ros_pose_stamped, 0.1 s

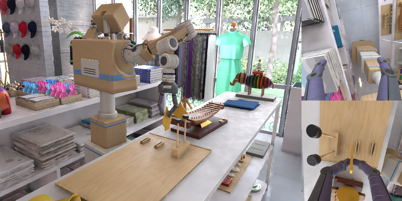R -127 -617 161, -12 -8 -99, -23 97 -5, 0, tips 0 -9 145, 0 7 146. L 333 239 255, 0 0 -100, 0 -100 0, 126, tips 0 75 146, 0 -74 147. Base. Camera -943 -1289 498, 70 67 -25, 69 -72 1
right_pose: {position: {x: -0.1271, y: -0.6171, z: 0.1605}, orientation: {x: 0.114, y: -0.991, z: 0.034, w: 0.064}}
right_gripper: {position: 0.0002}
right_thumb: {thumb_x: 0.0000, thumb_y: -0.0095, thumb_z: 0.1453}
right_index: {index_x: 0.0000, index_y: 0.0073, index_z: 0.1459}
left_pose: {position: {x: 0.3328, y: 0.2394, z: 0.2545}, orientation: {x: -1.000, y: -0.001, z: 0.001, w: 0.000}}
left_gripper: {position: 0.1261}
left_thumb: {thumb_x: 0.0000, thumb_y: 0.0746, thumb_z: 0.1460}
left_index: {index_x: 0.0000, index_y: -0.0740, index_z: 0.1466}
base: {forward: 0.0000, left: 0.0000, turn_left: 0.000}

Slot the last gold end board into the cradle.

right_pose: {position: {x: -0.0821, y: -0.6409, z: 0.1860}, orientation: {x: 0.169, y: -0.983, z: 0.037, w: 0.063}}
right_gripper: {position: 0.0000}
right_thumb: {thumb_x: 0.0000, thumb_y: 0.0041, thumb_z: 0.1391}
right_index: {index_x: 0.0000, index_y: -0.0136, index_z: 0.1349}
left_pose: {position: {x: 0.3332, y: 0.2394, z: 0.2544}, orientation: {x: -1.000, y: -0.001, z: 0.001, w: 0.000}}
